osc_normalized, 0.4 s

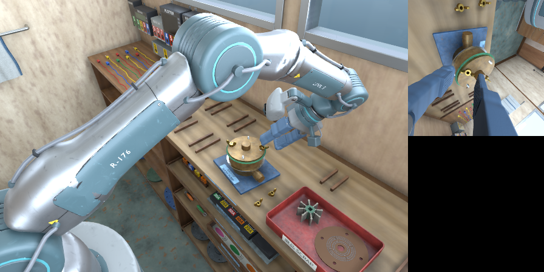R 628 52 150, -39 56 -73, -74 29 61, 40. Base. Camera 163 -356 676, 41 65 -64, 80 -59 -8

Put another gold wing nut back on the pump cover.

[-0.036, 0.057, -0.067, 0.002, 0.004, 0.002, 0.18, 0.000, 0.000, 0.000]
